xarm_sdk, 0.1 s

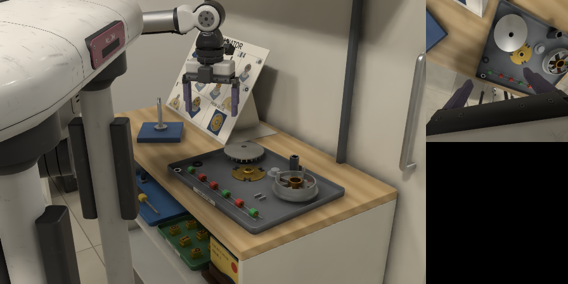R 549 -287 169, -1 -1 -100, -27 -96 1, 110. Base. Camera -541 -380 558, 91 8 -40, 8 -100 -1
arm.set_servo_cartesian([549.4, -287.2, 169.1, 179.6, 0.3, -15.5])
arm.set_gripper_position(850)
base.move(0.0, 0.0, 0.0)

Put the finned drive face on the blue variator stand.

arm.set_servo_cartesian([574.7, -326.5, 135.1, 179.6, 0.3, -18.0])
